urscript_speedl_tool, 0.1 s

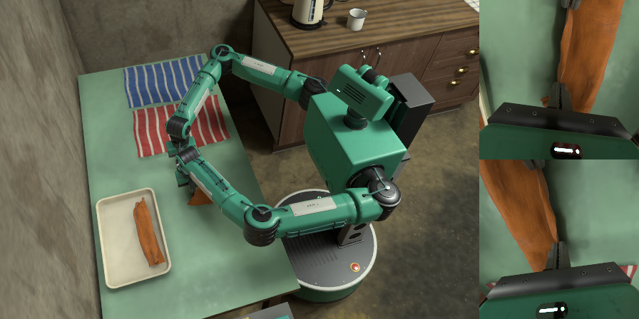R -200 1312 965, 1 100 -2, -96 0 -29, 2. L -152 1311 835, 0 100 5, 96 -1 29, 2. Base. Camera 2139, 2 80 60, 100 -2 0

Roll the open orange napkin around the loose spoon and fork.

speedl(in_tool([0.002, 0.029, 0.010, 0.00, 0.00, 0.00]), a=5) # right
rq_move(255) # right
speedl(in_tool([-0.003, -0.029, 0.010, 0.00, 0.00, 0.00]), a=5) # left
rq_move(251) # left
set_base([0.000, 0.000, 0.00])
